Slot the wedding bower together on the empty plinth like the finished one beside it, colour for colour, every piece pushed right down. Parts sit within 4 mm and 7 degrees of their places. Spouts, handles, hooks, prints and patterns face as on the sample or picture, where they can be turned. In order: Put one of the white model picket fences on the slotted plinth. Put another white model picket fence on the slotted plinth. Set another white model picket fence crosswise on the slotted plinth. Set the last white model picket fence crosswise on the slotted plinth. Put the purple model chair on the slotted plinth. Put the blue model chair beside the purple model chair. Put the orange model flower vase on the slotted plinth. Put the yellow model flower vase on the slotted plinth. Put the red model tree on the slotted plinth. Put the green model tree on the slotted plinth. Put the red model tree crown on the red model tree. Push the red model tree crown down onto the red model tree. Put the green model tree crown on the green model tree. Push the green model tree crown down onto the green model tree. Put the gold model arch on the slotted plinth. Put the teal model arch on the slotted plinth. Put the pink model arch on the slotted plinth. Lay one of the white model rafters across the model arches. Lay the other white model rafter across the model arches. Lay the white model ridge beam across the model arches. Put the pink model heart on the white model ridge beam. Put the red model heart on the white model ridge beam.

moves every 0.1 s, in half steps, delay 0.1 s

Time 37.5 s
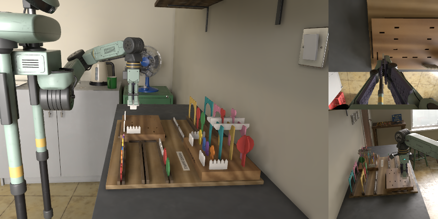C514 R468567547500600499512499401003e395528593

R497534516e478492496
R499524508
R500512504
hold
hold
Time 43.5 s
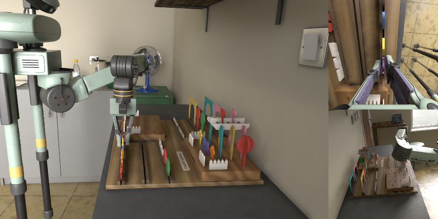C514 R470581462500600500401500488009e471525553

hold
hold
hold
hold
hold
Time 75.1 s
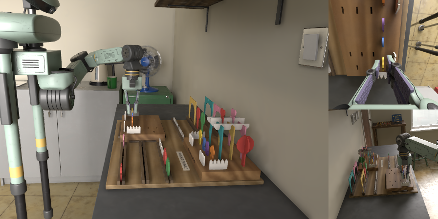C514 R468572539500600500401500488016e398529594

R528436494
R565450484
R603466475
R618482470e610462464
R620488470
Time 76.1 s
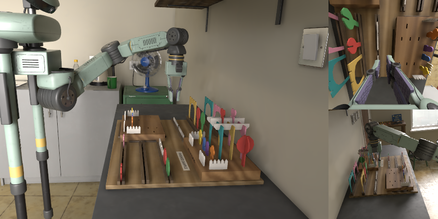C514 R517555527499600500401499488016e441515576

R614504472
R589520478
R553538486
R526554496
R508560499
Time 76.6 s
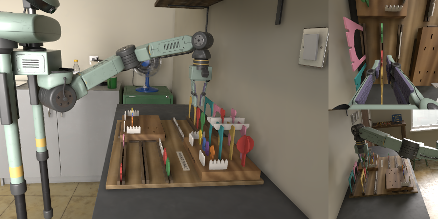C514 R539560521500600500401500488016e461519562

R500552502
R500538500500500500500
R500522500
hold
hold
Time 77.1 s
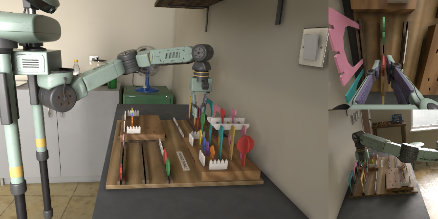C514 R539570521500600500401500488016e461524564

hold
R500500500500500500484
hold
hold
hold
hold
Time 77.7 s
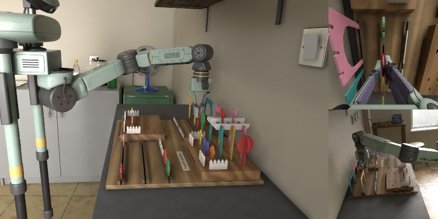C514 R539570521500600500401500488004e461524564

hold
hold
hold
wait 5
R500498500
R500482500
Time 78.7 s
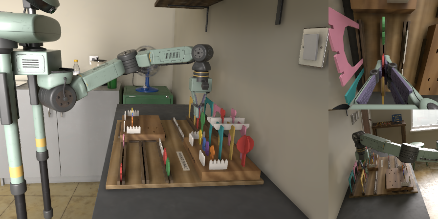C514 R539570521500600500401500488003e461524564

R500456500
R485446493
R458456479
R431472465
R409484454
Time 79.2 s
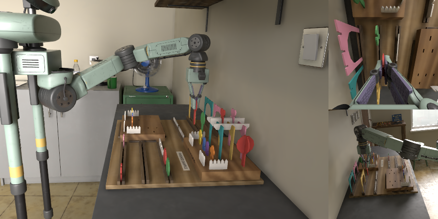C514 R533560518501600500401501488003e459519564

R394494447e460492531
R392498445e470508530
R400502449e478508524
R411504454
R425506463
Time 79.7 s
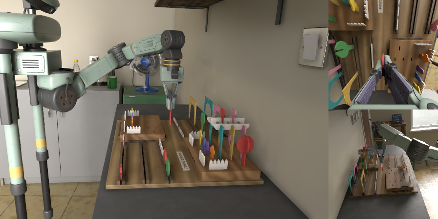C514 R507559504501600501401501488003e450517571

R440508470
R456512477
R473512484
R485510491
hold
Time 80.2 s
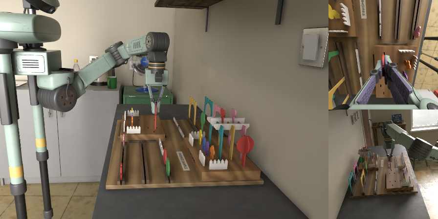C514 R495562498500600500401500488003e446516573

R498502500
hold
hold
R500504500
R500508500
R500510500
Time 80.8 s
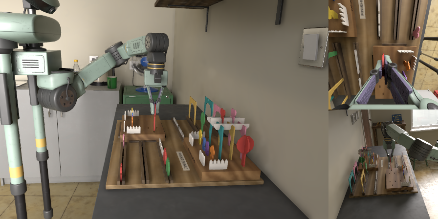C514 R494562498500600500401500488003e446516573

R500510500
R500510500
R500508500
R500506500
hold
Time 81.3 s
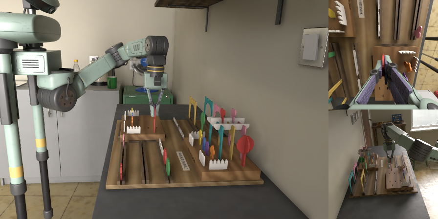C514 R494565498500600500401500488003e446517573

hold
R500510500
R500518500
R500524500
R500524500
hold
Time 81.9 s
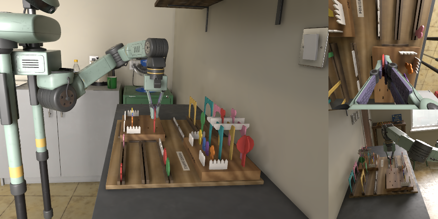C514 R494567498500600500401500488003e447518574

hold
hold
R500510502500500500510
R500506502
R502502500
R500494498
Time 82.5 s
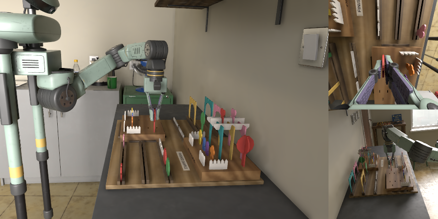C514 R494569498500600500401500488011e447519574

R500492500
R500490500
R500466500
R500442500
R508430501
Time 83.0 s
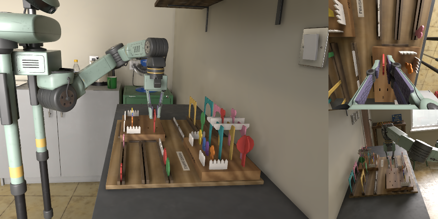C514 R494565498500600500401500488016e446517574

R522432502
R563454506
R603482509
R625504511
R631512513
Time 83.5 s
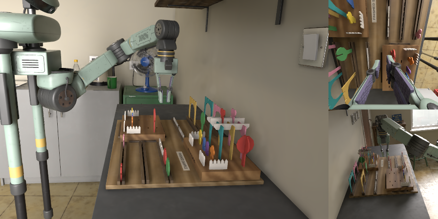C514 R506551499500600500401500488016e451513567

R629518513
R621524512
R593536508
R565546506
R532558504
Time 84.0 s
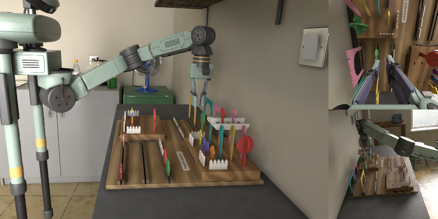C514 R538556502499600500401499488016e467519553

R512564501
R502556500
R500540500
R500520500
hold
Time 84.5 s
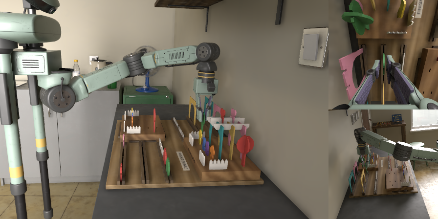C514 R542569502500600500401500488016e469525554

hold
hold
R500500500500500500484
hold
hold
hold
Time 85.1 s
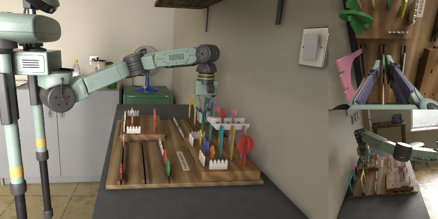C514 R542570502500600500401500488009e469526554

hold
hold
hold
hold
hold
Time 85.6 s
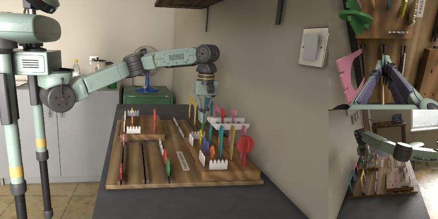C514 R542570502500600500401500488003e469526554

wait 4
R500498500
R500484500
R500460500
R489446509
R472452524
R449464546
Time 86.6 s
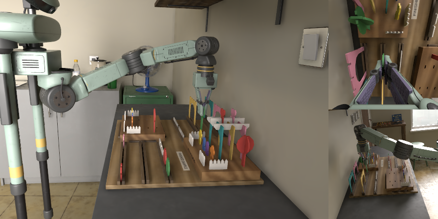C514 R540562504501600500401501488003e468522554

R428478563
R413490576
R407496581
R407500581
R409500578
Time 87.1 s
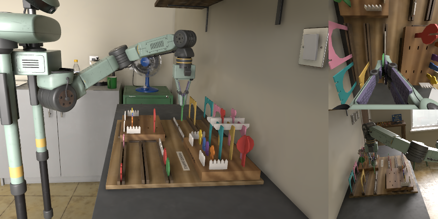C514 R519558522501600500401501488003e451519572

R413500576
R413502576
R423504569
R434506557
R445510546
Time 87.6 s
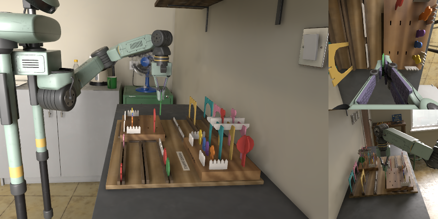C514 R498558541501600500401501488003e426522587

R455512539
R468514528
R479514519
R491510509
hold
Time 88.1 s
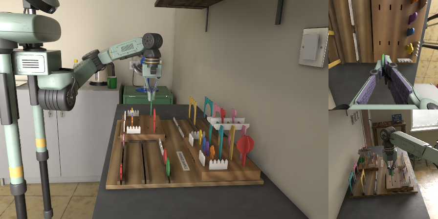C514 R488561549500600500401500488003e413527592

R500502500
hold
hold
R502506500
R502510500
R500510500
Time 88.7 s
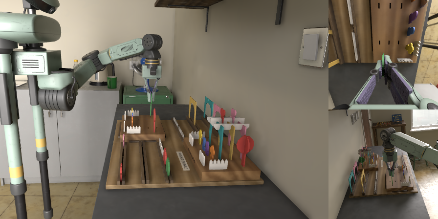C514 R488562549500600500401500488003e413527592

R500510500
R500510500
R500508500
hold
hold
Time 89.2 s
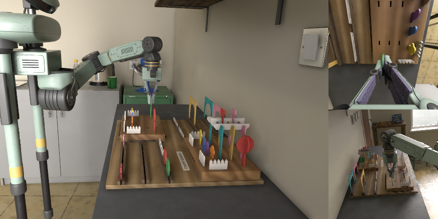C514 R488565549500600500401500488003e413529592

hold
R500510500
R500518500e496500500
R500522500
R500522500
R500516500
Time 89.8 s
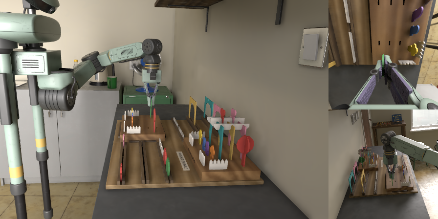C514 R488567549500600500401500488003e412529593

hold
hold
R502510500500500500510
R502506500
R502504500
R500496502
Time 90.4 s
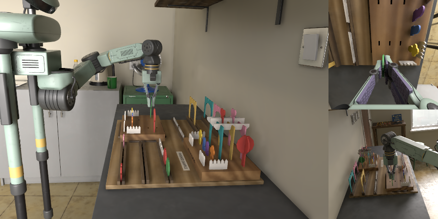C514 R488568549500600500401500488009e412529593

R498492502
R500490500
R500470500
R500446498
R501432492
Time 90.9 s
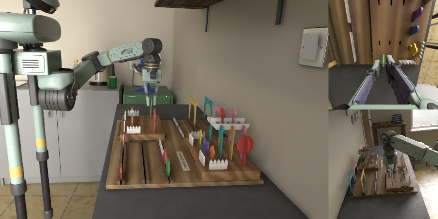C514 R488565549501600500401501488016e412528592

R504434478
R510452443
R514474409
R516494389
R518504380
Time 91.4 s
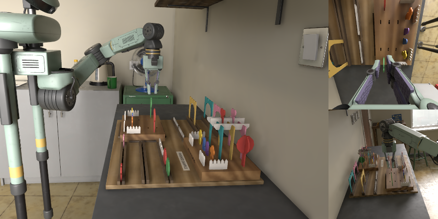C514 R490551538501600500401501488016e420518587

R518510380
R520512380e589494456
R520512380498500500500e593502450
R518512382e594510443
R518512379e596512435
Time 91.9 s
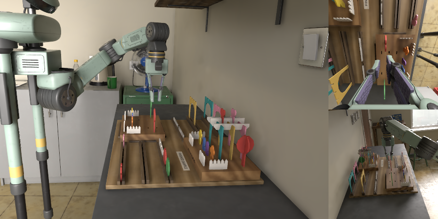C514 R495553506500600501401500488016e441513575

R520512378e585502426
R518512382e577500421
R518510384e578514414
R520512380e574514407
R520516380
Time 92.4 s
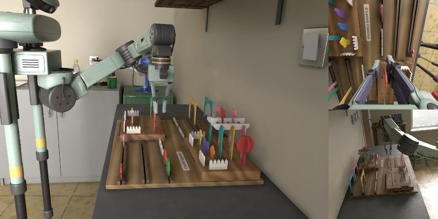C514 R500555474500600501401500488016e464515554

R518522388
R515532397
R514546419
R512558443
R508560469
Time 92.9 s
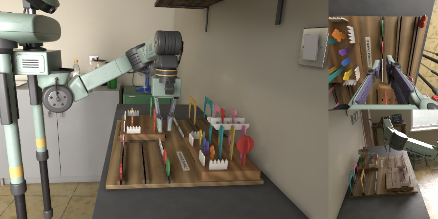C514 R504563446500600501401500488016e477517530

R503558488
R502548498
R500532500
R500518502
hold
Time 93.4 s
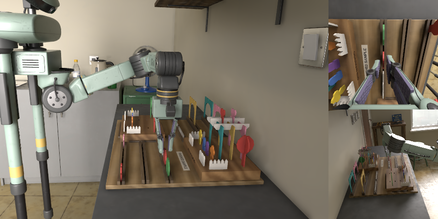C514 R505576441500600500401500488016e480523528

hold
R500500500
R500500500500500500484
hold
R500500500
hold
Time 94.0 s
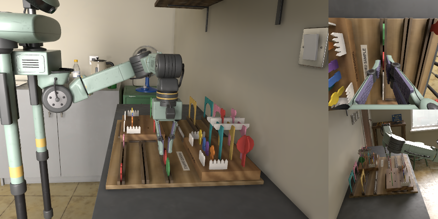C514 R505577441500600500401500488011e480523528

hold
hold
hold
hold
hold
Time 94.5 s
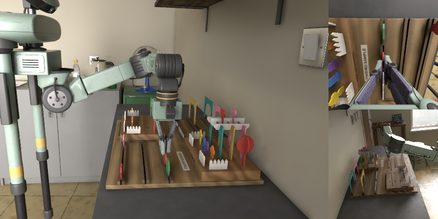C514 R505577441500600500401500488003e480523528

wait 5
R500494500
R500474502
R499450508500498500500
R494434532500488500500
R488432557500472502500e477480544
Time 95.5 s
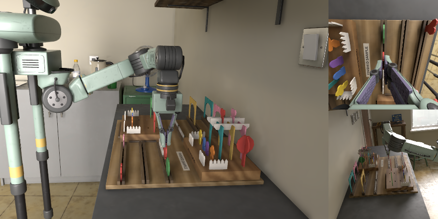C514 R505570443500600500401500486003e479520528

R487440571500456502500e478492556
R487452575502444502500e470486558
R487462569502438502500
R486470561502438500500e469486548
R490472559500436500500e477500546
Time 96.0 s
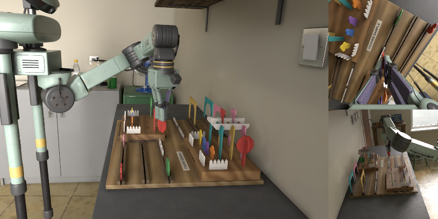C514 R501556461500600500418500443003e471515543

R490474559500436502500e471492542
R490472559500436502500
R488472557502438500500e465488539
R488472559502438500500e471500540
R490474563500438502500e463494543
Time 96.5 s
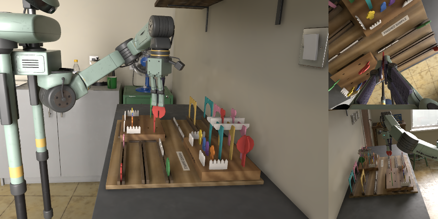C514 R498549477501600500463500407003e462512554

R489476567500440502500e449482542
R485478571500444500500
R486488563500460500500
R490496555502474502500
R494510536502488502500
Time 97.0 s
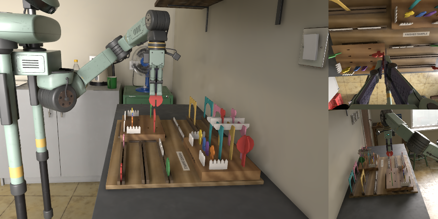C514 R495544494500600499509499400003e449509566

R497514518
R499510508
R500504502
hold
hold
R500506500
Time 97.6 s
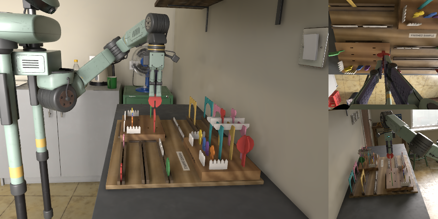C514 R494546498500600500512500401003e446511570

R500510500
R500512500
R500514500
R500518500
R500520500
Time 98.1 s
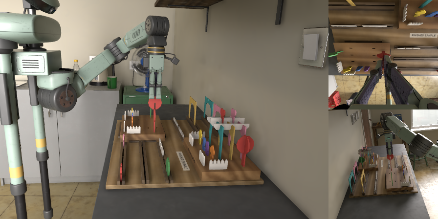C514 R494548498500600500512500401003e446512570

R500522500
R500526500
R500526500
R500526500
R500526500
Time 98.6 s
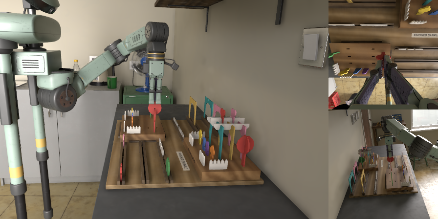C514 R494553498500600500512500401003e446514572

R500526500
R500518500
hold
hold
hold
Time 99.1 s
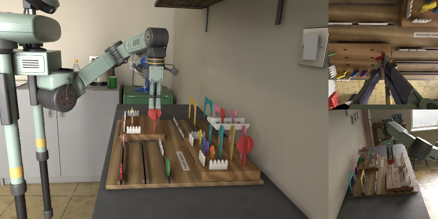C514 R494558498500600500512500401003e446515572

R500502500500500500510
R500502500500500500507
hold
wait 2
R500498500
hold
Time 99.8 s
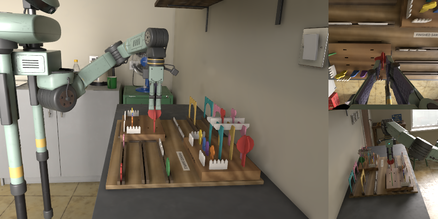C514 R494558498500600500512500401013e446515572

R500498500
R500492500
R500482500
R500480500
hold
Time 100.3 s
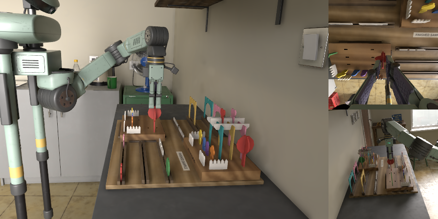C514 R494556498500600500512500401013e446514572

hold
hold
R500500500500500500487
hold
hold
